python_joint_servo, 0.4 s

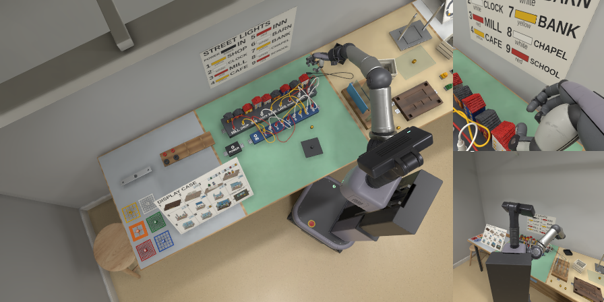R joints 136 38 -28 74 62 -52 -63, 532 -418 171, 13 60 -79, 98 -21 1, 11, tips 14 23 90, 14 56 91, 5 37 62, -8 33 55. Torso joints 758. Base. Camera 295 443 1687, 22 -17 -96, -82 -56 -9
arm.servo_j([2.382, 0.669, -0.491, 1.296, 1.075, -0.915, -1.094])
arm.gripper.move(0.011)
arm.move_thumb(0.014, 0.023, 0.090)
arm.move_index(0.014, 0.056, 0.091)
arm.move_middle(0.005, 0.037, 0.062)
arm.move_ring(-0.008, 0.033, 0.055)
torso.move(0.758)
base.move(0.000, 0.000, 0.000)

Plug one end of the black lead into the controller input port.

arm.servo_j([2.259, 0.860, -0.499, 1.193, 1.183, -0.787, -1.136])
arm.move_middle(0.005, 0.036, 0.063)
arm.move_ring(-0.008, 0.033, 0.056)
